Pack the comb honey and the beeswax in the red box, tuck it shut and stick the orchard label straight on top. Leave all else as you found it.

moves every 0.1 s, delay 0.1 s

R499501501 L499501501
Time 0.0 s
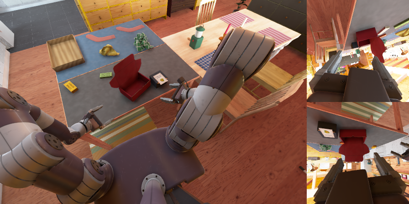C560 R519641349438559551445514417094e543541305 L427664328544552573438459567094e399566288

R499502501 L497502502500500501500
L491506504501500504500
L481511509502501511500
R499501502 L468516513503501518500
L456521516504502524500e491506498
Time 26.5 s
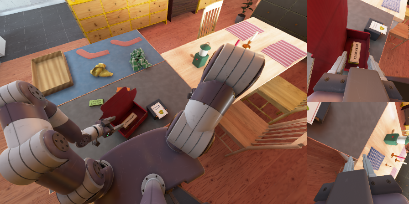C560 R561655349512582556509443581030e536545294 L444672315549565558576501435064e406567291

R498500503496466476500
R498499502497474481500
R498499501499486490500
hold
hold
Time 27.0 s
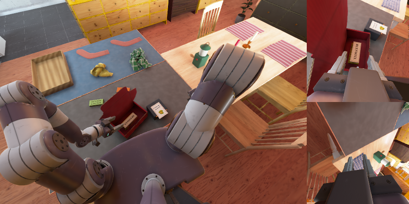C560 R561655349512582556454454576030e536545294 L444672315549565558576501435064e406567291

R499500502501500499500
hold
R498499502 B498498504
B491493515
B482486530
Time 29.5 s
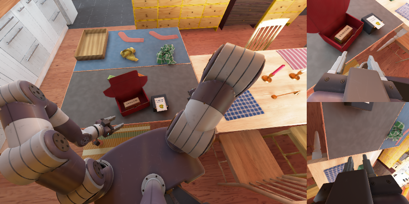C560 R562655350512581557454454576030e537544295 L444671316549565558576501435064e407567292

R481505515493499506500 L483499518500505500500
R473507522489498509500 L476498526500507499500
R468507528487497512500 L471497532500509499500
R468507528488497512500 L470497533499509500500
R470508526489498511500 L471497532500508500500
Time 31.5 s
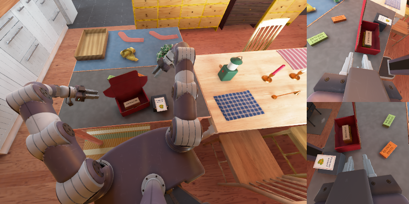C560 R500665404435571472459498591030e533589358 L403665362568566531542500409029e394585302

R490501508496500505500
hold
hold
hold
hold
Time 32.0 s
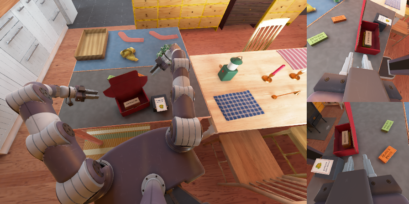C560 R497665407431566469459500591030e532606361 L403665362568566531542500409029e394585302

hold
hold
R499500500 L498502502
hold
L499501501
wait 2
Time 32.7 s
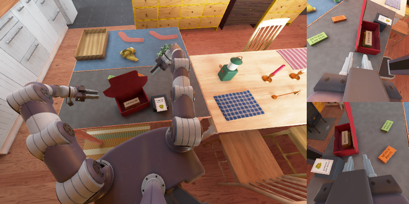C560 R497665407431565469459500591030e532606361 L403665362568566531542500409029e394585302

R492505495500499500488 L503506505500500500488
R485510491500498500500 L507512510
R481514490500498499500 L511516512
R480517490 L515518511
R479519489500499500500 L516519510
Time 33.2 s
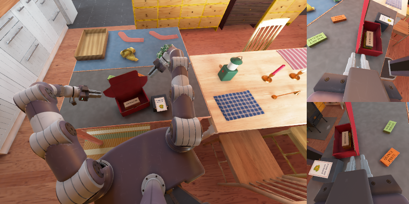C560 R492669404432566467457500590018e529603361 L407669365569566531541500409017e396588305

R480518490 L517519509
R483516492 L514516508
R486513494 L510512506
R491508496 L504507504
R497503499
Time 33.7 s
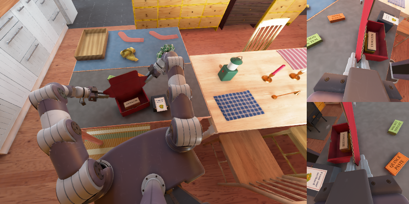C560 R482677399432565467456500590018e523604361 L416678369568566531541500409017e400594309

hold
hold
R499501501500500500495 L499501501500500500495
hold
L499501501500500499495
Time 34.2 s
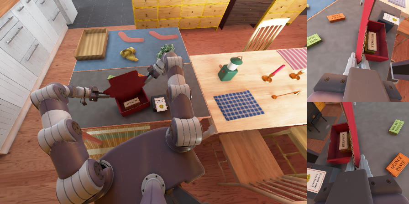C560 R482678399432565467456500590017e523604361 L416678370568566531542500409014e400594309

R499500500500500499496
L498502500500500500497
R498501500500500500497
hold
hold
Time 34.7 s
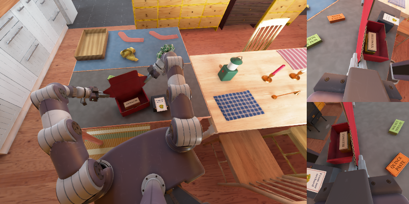C560 R482678399432566467456500590007e523603361 L416678370569565532542500409006e400594309

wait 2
R498501500500501500500 L498502501500499500500
R499501499500505500500 L499502499499495500500
R499501498500509500500 L500501498499491500500
R500501496500513500500 L501501497500487500500
R500501494500517500500 L502501497500483500500
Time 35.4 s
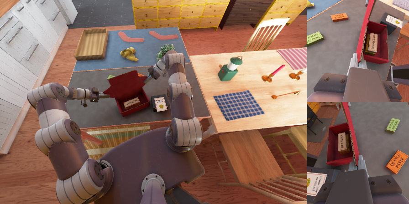C560 R482678399429566474465499594007e524599361 L416678369565565538550500414006e400591309

R500501493499518500500 L503501496500482500500
R500501493499518500500 L504501496500482500500
R499501493500518499500 L504501497499481501500
R498501493500519499500 L505501498499481501500
R498501493499518499500 L505501498500482500500
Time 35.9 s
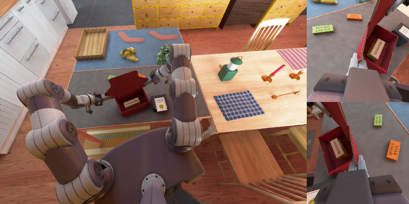C560 R483678395424565500500499600007e526584357 L419678366548565559577500437007e404581306

R497501493499518499500 L505501498500482500500
R496501493500518500500 L505501499499482501500
R495501493500518500500 L505501499499482501500
R495501493500517499500 L505501500500482500500
R494501494499517499500 L505500501500482500500
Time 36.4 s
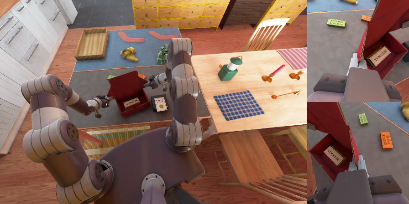C560 R483678392429565527536500593007e524576354 L422679364525566571595500467007e412576305

R493501494499518500500 L505501501500481500500
R493501495500518500500 L505501501500481501500
R493501495500518500500 L505501502500482501500
R492501496500518500500 L505501502500482500500
R492501497500517500500 L505500503500482500500
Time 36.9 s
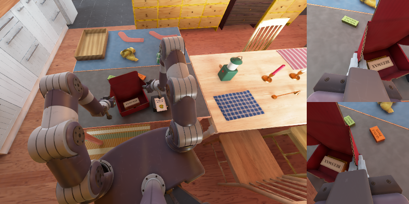C560 R481678388443566550566500575007e515572350 L425679364498566575600500502007e426574307

R491501497500517500500 L504500504500481501500
R491501497500518500500 L505500504501481501500
R492501497501518500500 L505501504502482501500
R492502497503517502500 L505501503504482501500
R492503497505517503500 L505502502506483502500
